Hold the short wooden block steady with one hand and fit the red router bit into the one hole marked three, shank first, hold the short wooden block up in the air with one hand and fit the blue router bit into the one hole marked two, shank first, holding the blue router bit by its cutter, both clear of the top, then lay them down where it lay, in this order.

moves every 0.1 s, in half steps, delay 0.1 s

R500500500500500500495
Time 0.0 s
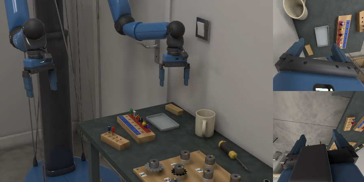C523 R418664630508599489568503574094e384633705 L542681696499599488402497483094e489633762

R504498502500494500500 L497498497500510500500
R510498505497486500491 L492496491500528497497
R516496507496476498500 L484494485500546494500
R521496509495470497494 L480492480502562493496
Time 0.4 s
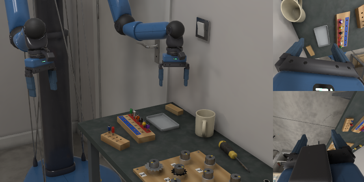C523 R419664631509599489562503578085e384633706 L541681694499599488400499497091e489632761

R525496510493462498500 L476490475502576493500
R529496512490456498496 L472490474502586493500
R533494514489450496500 L471490472502588493500
R536494517487446498495 L472488471502590493500
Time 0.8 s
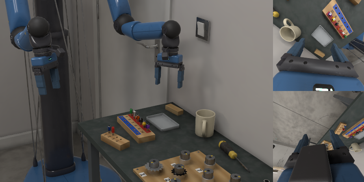C523 R425663633515598486535508593075e384634708 L535679689498600490416503554090e488631758

R537494516486446499500 L472488471502590493497
R537492516486446499496 L471490472500590494500
R537492516483446499500 L472490471502590496500
R537494516483446499495 L472490471502590496500
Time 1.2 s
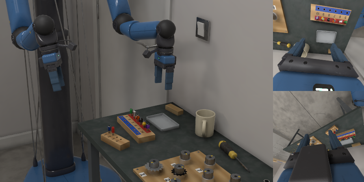C523 R433661636522596483494518598066e384635710 L529677682497600493470506595087e488630753

R537494516482446500500 L472490471500590497500
R538494517480446501495 L474488472500590497497
R537494516480448501500 L471488472499588498500
R537492516480448501496 L471490472499588498500
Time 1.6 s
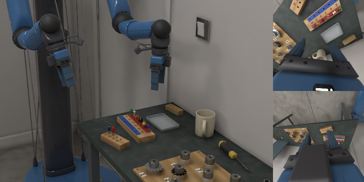C523 R442660640529594480456532584056e385636714 L523674676496600496537505593084e487627748

R537492516477448501500 L472490471499590498500
R537492516477448501495 L472488471500590500497
R537494516476448502500 L472488471500590500500
R537494516474448504496 L472490474498590501500
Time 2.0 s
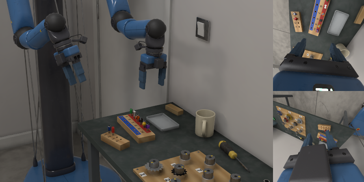C523 R450658643536590477427543554047e385636716 L517672669495600499588505548081e487625743

R537492516474450504500 L474490472498590501500
R538492517474450504495 L472488471498590501497
R536492517471452503500 L472488471497590503500
R536492517471452503495 L471490472497590503500
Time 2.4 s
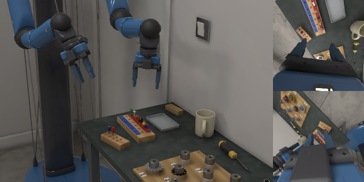C523 R458657647543587475413547513038e385637718 L511670663494600502598506481078e486621737

R537492516470452505500 L471490472498590504500
R537492516468452506496 L472488471497590505500
R537494516468452506500 L472488471497590505500
R537492516468454506500 L472488471497590505497
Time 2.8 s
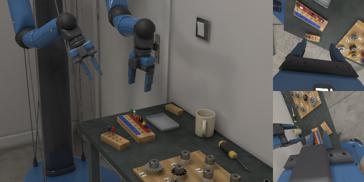C523 R467656650549582472414541469029e386637720 L505668657492600504563508423078e484617730

R537492516467456505500 L471488472495590507500
R537492516466456506500 L472490474495588507500
R534492515467458507500 L472490471495588507500
R531492515468462506500 L472488471495590507500
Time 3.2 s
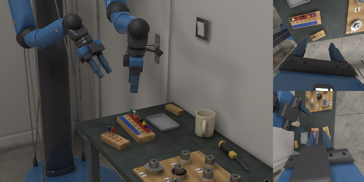C523 R475654654556577469429524433029e386637722 L499666650492599507500507400075e483611724

R527494513471466506500 L474488472497586508500
R522496510475472505500 L476490475497576508500
R519496507480478504500 L480492480495562507500
R516496507484484503500 L484494485497548505500
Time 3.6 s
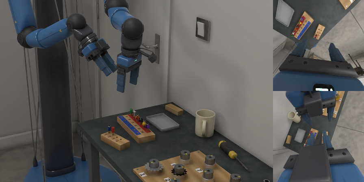C523 R481653656560573468447506415029e387637723 L493663644491599510442503419075e481604717

R511496507490490501500 L491496492498528504500
L497498497498510501500
R500498500500498500500
R500498500
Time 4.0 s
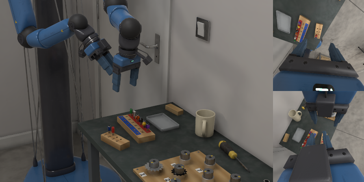C523 R482653657561572467453500412029e387637723 L492663643491599510428500431075e481601715

hold
R500504500 L500502500
R500510500e500512500 L500510500e501512502
R498522501e500524500 L500520500e501524502
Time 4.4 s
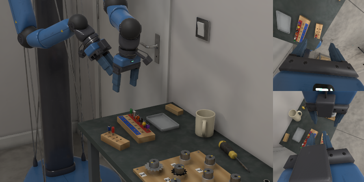C523 R483653657561572467453500412029e387637723 L492663643491599510428500431075e481601715

R500532500e500534500 L500532503e501536502
R500540500e500538500 L500540500e500538500
R500548500e498542501 L500550500e502540499
R500550500e497542503 L500550500e502540499
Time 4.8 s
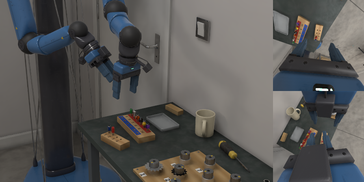C523 R482661657561572467453500412029e387644723 L492671643491599510428500430075e481608715

R500544500e498540501 L500544500e500540500
R498540501e500540500 L500538500e500540500
R498540501e500540500 L500538500e500540500
R500538500e500540500 L500538500e500540500
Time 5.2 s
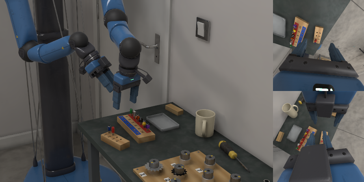C523 R482671657561572467453500412029e387653723 L492682643491599510428500431075e481616715

R500538500e500540500 L500538500e500540500
R500538500e500540500 L500538500e500542500
R500538500e500540500 L498538501e500542500
R500540500e500540500 L498540501e500540500
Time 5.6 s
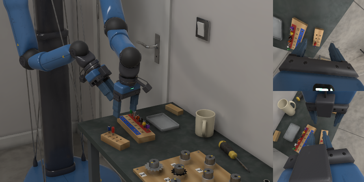C523 R482680657561572467453500412029e387662723 L492690643491599510428500430075e481625715

R498538501e500540500 L500538500e500540500
R500540503e500542500 L500540500e502540499
R501540502e500542500 L500538500e500542500
R500540500e500542500 L500538500e501542502
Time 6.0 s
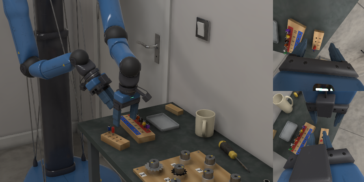C523 R482689657561572467453500412029e387671723 L492699643491599510428500431075e481634715

R500540500e500542500 L500540500e500542500
R500540500e500542500 L500542500e500542500
R500538500e500542500 L500540500e500542500
R500532500e502540499 L500532500e501542502
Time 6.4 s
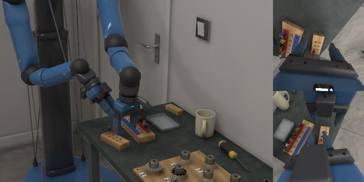C523 R483698657561572467453500412029e387680723 L492708643491599510428500430075e481644715

R500524500e503534497 L500522503e501536502
R500512500e502518499 L500512503e501520502
hold
hold
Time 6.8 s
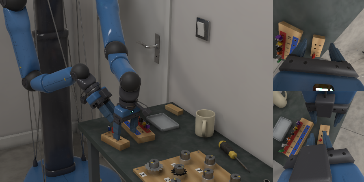C523 R483702657561572467453500412029e387687723 L492713643491599510428500430075e480651715

R498500501
hold
hold
R500512500 L498516501
R498524501 L497534503
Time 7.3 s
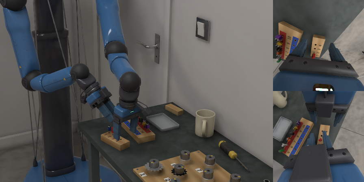C523 R482702657561572467453500412029e387687723 L492713643491599510428500430075e480651715

R498532501 L495544504
R498534501 L494546502498502501489
R500528500498502501500 L494540502
R500522500 L497530503
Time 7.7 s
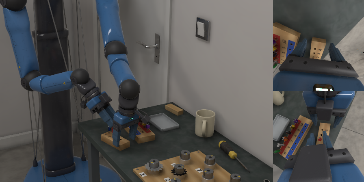C523 R482709657561572468453500412029e386688724 L491722643490599510428500431075e480651715

R498512501500500500500 L498516501500500500500
hold
hold
L500500500500500500460
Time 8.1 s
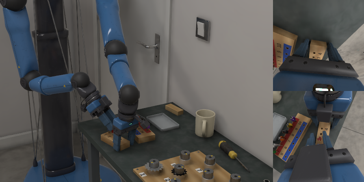C523 R482712657561572467453500412029e385688725 L490726644490599510427500431064e480650714

L501500502500500500460
L500498500500500500460
L500498500500500500490
L500498500500500500490
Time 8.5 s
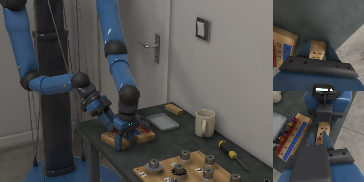C523 R482712657561572467453500412029e385688725 L490726644490599510428500431049e480650714

L498500501500500500490
hold
hold
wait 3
R500510500
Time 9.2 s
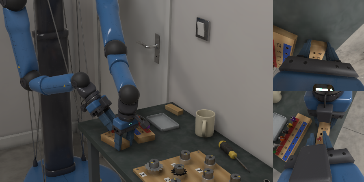C523 R482712657561572467453500412029e385688725 L490726644490599510427500431049e480650714

R500520500502502499470
R500514500
R500504500
hold
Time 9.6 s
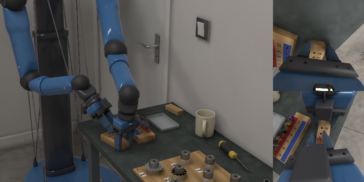C523 R482714657561572467452500412029e385688725 L490726644490599510427500431049e480650714

hold
hold
hold
hold
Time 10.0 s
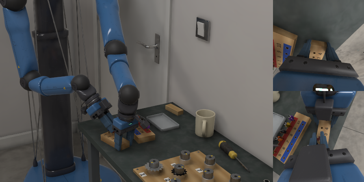C523 R482715657561572467452500412014e385688725 L490726644490599510427500431049e480650714

R500488500
R500476500
R500470500
R500470500
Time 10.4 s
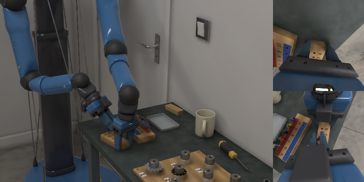C523 R482711657561572467452500412014e385688725 L490726644490599510427500431049e480650714

R506478495
R511488488
R514500485
R515506484
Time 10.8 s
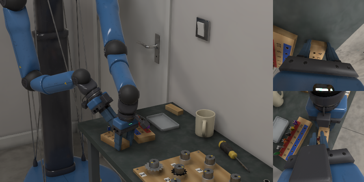C523 R484708655561572467452500412014e387687723 L490726644490599510428500431049e480650714

R512506487
R508504491
R505502496
hold
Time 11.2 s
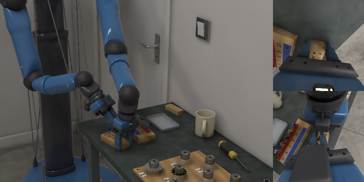C523 R486709653561572467452501412014e390686721 L490726644490599510428500431049e480650714

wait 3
R499500498
R499504498
R500508500
R500510500
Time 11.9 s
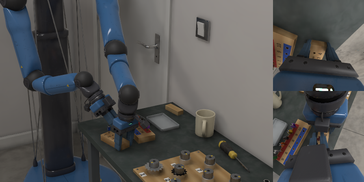C523 R486710653561572467452500412014e390686721 L490726644490599510428500431049e480650714

R500510500
R500510500
R500510500
R500510500
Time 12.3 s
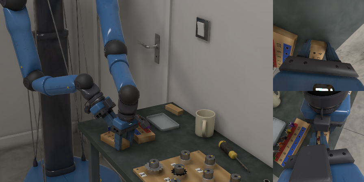C523 R486712653561572467452501412014e389686721 L490726644490599510428500431049e480650714

R500510500
R500510500
R500508500
hold
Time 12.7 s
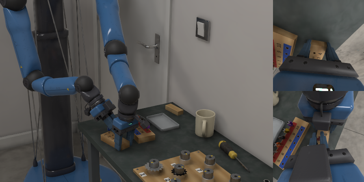C523 R486714652561572467452501412014e389686721 L490726644490599510428500431049e480650714

hold
R500502500500500500516
hold
hold
R500500500
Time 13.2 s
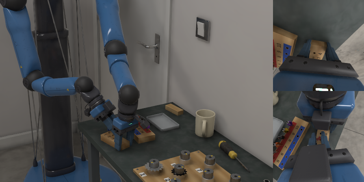C523 R486715653561572467452501412026e389686721 L490726644490599510428500431049e480650714

hold
hold
R497488503 L500494500
R490458506 L500478500
R480434514 L500460500
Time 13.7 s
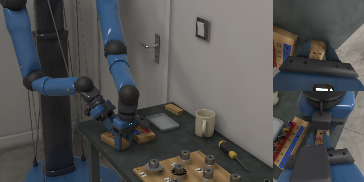C523 R486714653561572467452501412030e389687721 L490726644490599510427500431049e480650714

R471428528 L501448502
R464432538 L500442503
R463442543 L498440501
R469460534 L498446501
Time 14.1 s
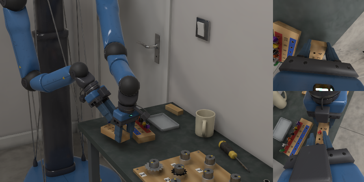C523 R480699658561572467452500412030e386687724 L491715644490599510428499431049e480653716

R484484519 L500458500
R495502507 L500472500
L500486500
hold
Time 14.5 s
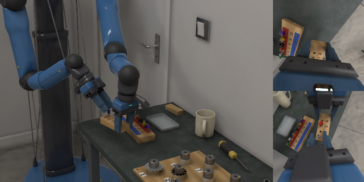C523 R476694663561572467452500412030e383688726 L490706644490599510428500431049e480653716

hold
R501508502498498501500
R501516502497498500470
hold
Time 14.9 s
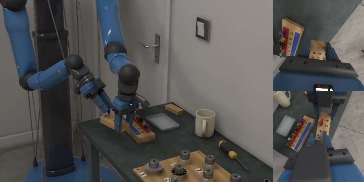C523 R476695663561572467452500412030e383688726 L490706644490599510427500431049e480653716

R498502501
hold
hold
hold
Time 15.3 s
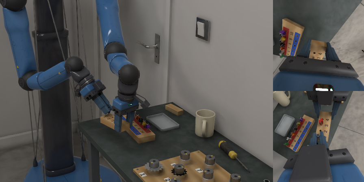C523 R476697663561571466453499412011e382688727 L490706644490599510427500431049e480653716

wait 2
R500488500
R500474500
R500468500
R500470500
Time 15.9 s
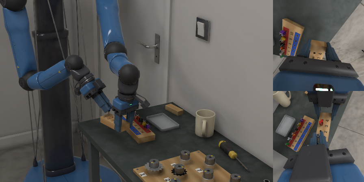C523 R476694663561571466453499412011e383688726 L490706644490599510427500431049e480652716

R505476493
R514482485
R518490482
R518500482
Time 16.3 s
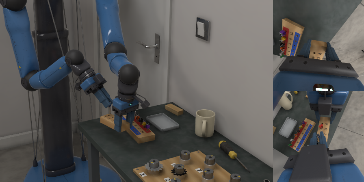C523 R477689661561572467453499412011e387687723 L490706644490599510428500431049e480653716

R512506487
R503510497
R498506501
R498502501
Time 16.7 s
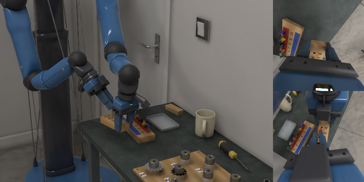C523 R480690658561572467453500412011e389686721 L490706644490599510427500431049e480653716

hold
hold
R501502502
R501504502
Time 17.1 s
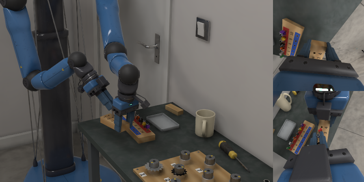C523 R480691658561572467453499412011e389687722 L490706644490599510427500431049e480653716

R500506500
R498506501
R498506501
R500506500
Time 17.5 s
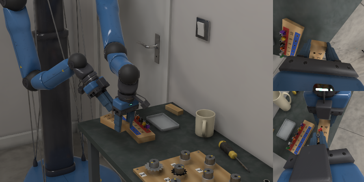C523 R480692658561571467453500412011e388687722 L490706644490599510427500431049e480653716

R500504500
hold
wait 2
R498504501
R500508500
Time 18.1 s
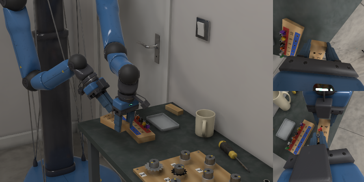C523 R480693658561572467453500412011e388687722 L490706644490599510427500431049e480653716

R500510500
R498510501
R498510501
R501510502
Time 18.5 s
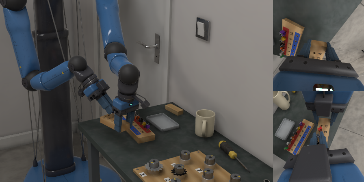C523 R480695658561572467453500412011e387687723 L490706644490599510428500431049e480653716

R501510502
hold
hold
hold
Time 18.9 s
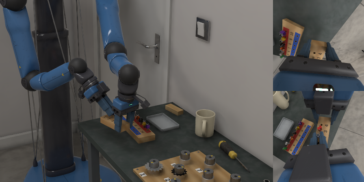C523 R480697658561571466452499412011e387687723 L490706644490599510427500431049e480653716

R498500501500500500524
hold
hold
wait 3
R497498503 L500502500
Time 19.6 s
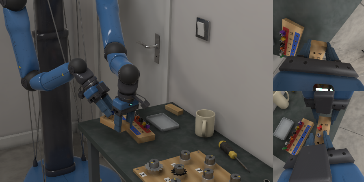C523 R480697658561571466453499412035e386687724 L490706644490599510427500431049e480653716

R484498509 L500520500
R468500512 L498540501
R450500500 L500556503
R437498485 L498562501501500502500
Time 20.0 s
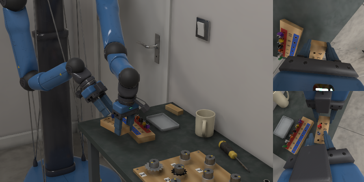C523 R477697660561571466453499412035e384688725 L490711644490599510428500431049e480653716

R428498472 L500556500
R425500464 L500542500
R430500465 L500530500
R443498470 L500520500
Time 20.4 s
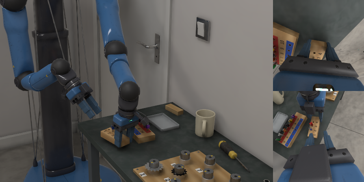C523 R461697654562571467453500412035e377689728 L490723644489599511428500431049e480650715

R456500480
R471500488
R486500493
hold
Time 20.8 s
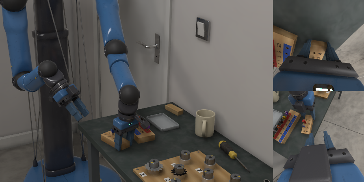C523 R451697649562571467453500412035e375689729 L490726644490599510428500431049e480649714

hold
R500498500 L498500501500500500527
hold
hold
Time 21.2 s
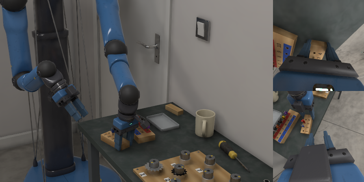C523 R451697649561571466453499412035e375689729 L490726644490599510428500431049e480649714

hold
hold
hold
hold
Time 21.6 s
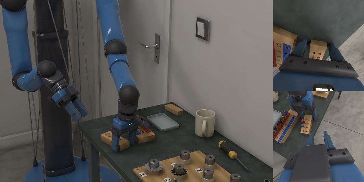C523 R451697649561571466453499412035e375689729 L490726644490599510428500431076e480649714

L500488500
L500470500
L501450502499500498500
L504434505496500498500
